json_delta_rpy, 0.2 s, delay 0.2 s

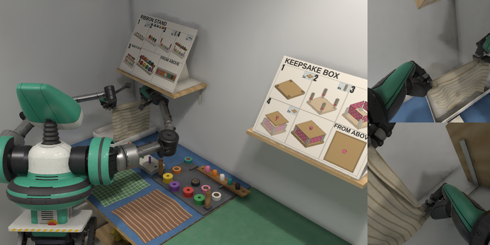R 773 -301 226, 68 22 -70, 53 52 67, 0, tips 14 42 124, 22 48 125, 4 51 125, -12 47 122, -27 49 109. L 644 -160 233, 38 -14 -92, -80 -55 -25, 0, tips 16 -47 121, 18 -58 126, 4 -50 124, -12 -48 122, -27 -50 110. Base. Camera -1272 -533 1165, 88 0 -47, 1 -100 1

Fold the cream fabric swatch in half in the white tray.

{"right": {"position": {"x": 7.6, "y": 7.3, "z": -6.7}, "rotation": {"roll": -0.3, "pitch": 1.1, "yaw": 0.0}}, "left": {"position": {"x": 7.7, "y": 6.8, "z": -7.1}, "rotation": {"roll": 0.7, "pitch": 0.2, "yaw": 0.0}}}
